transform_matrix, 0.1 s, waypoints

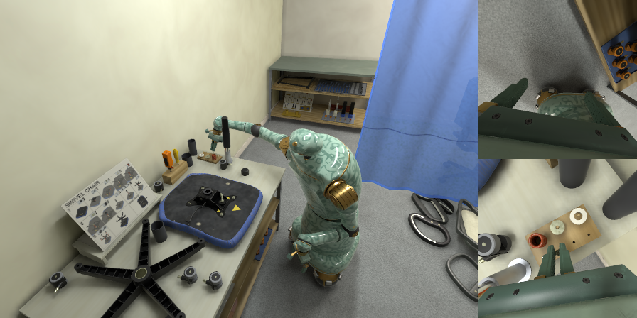R 564 -703 711, 39 17 -90, 41 -91 0, 10. L 365 195 428, -1 -15 -99, -8 -98 15, 110. Base. Camera 940 914 1745, -28 -78 -57, -93 37 -5
right matrix: 0.823 0.414 0.389 0.564 0.376 -0.910 0.174 -0.703 0.426 0.003 -0.905 0.711; gripper: 0.010
left matrix: 0.997 -0.082 -0.011 0.365 -0.082 -0.985 -0.154 0.195 0.002 0.154 -0.988 0.428; gripper: 0.110
base: 0.000 0.000 0.000

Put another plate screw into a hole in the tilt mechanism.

right matrix: 0.817 0.416 0.398 0.569 0.377 -0.909 0.177 -0.707 0.436 0.005 -0.900 0.752; gripper: 0.008
left matrix: 0.997 -0.078 -0.001 0.365 -0.077 -0.987 -0.143 0.195 0.010 0.143 -0.990 0.428
base: 0.000 0.000 0.001
